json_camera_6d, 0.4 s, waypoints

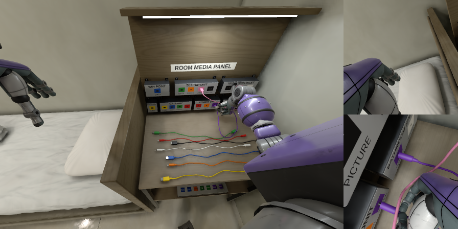R 285 -28 746, -70 22 68, 70 41 58, 0, tips 16 41 106, 19 54 108, 7 44 68, -10 41 60. L -320 -23 286, 0 70 72, 45 64 -62, 96, tips 15 12 123, 21 -106 124, 4 -106 125, -13 -107 122. Base. Head -27 46. Camera 1376, 0 -70 -72
{"right": {"position": [0.285, -0.028, 0.746], "rotation": [0.155, -0.882, 0.444, 0.701, 0.415, 0.580], "gripper": 0.000, "thumb": [0.016, 0.041, 0.106], "index": [0.019, 0.054, 0.108], "middle": [0.007, 0.044, 0.068], "ring": [-0.010, 0.041, 0.060]}, "left": {"position": [-0.320, -0.023, 0.286], "rotation": [0.893, -0.324, 0.312, 0.450, 0.641, -0.622], "gripper": 0.096, "thumb": [0.015, 0.012, 0.123], "index": [0.021, -0.106, 0.124], "middle": [0.004, -0.106, 0.125], "ring": [-0.013, -0.107, 0.122]}, "base": [0.000, 0.000, 0.000], "head": [-0.467, 0.799]}

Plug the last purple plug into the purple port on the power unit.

{"right": {"position": [0.281, -0.040, 0.752], "rotation": [0.154, -0.886, 0.438, 0.700, 0.411, 0.584], "gripper": 0.001, "thumb": [0.020, 0.060, 0.093], "index": [0.023, 0.036, 0.094], "middle": [0.007, 0.044, 0.067], "ring": [-0.010, 0.042, 0.059]}, "left": {"position": [-0.321, -0.024, 0.288], "rotation": [0.893, -0.324, 0.313, 0.450, 0.640, -0.623], "gripper": 0.096, "thumb": [0.015, 0.012, 0.123], "index": [0.021, -0.106, 0.124], "middle": [0.004, -0.106, 0.125], "ring": [-0.013, -0.107, 0.122]}, "base": [0.000, 0.000, 0.000], "head": [-0.467, 0.799]}
